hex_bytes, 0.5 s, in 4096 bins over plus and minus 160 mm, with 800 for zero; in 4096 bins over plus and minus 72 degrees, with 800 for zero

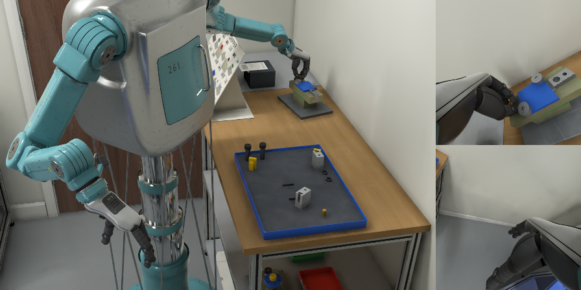R -196 795 893, 0 100 0, 86 0 -51, 96, tips 15 -12 123, 21 106 124, 4 106 125. L 313 930 2048, 1 100 6, -85 4 -52, 2, tips 14 -39 124, 24 -56 125, 6 -56 125. Base. Camera 1888, 0 52 85, 100 1 0

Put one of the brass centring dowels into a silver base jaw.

8008008008008008000008008008008008008008008008007FB803815800800800FFF7F584681680A7DB80D7F67E780D800800800
